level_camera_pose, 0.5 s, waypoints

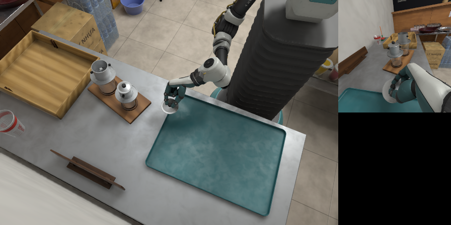R 2 842 471, -34 73 -60, -87 0 50, 4, tips 15 33 124, 16 59 126, 6 44 67, -10 40 59, -21 40 54. Base. Camera 943, 0 89 45, 100 0 0
R501711368466573440413500550004t500500500i500500500m500500500r500500500l500500500 B500500500

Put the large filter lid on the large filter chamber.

R481691380452573451428499570000t501509497i501491497m500500498r500501499l500501500
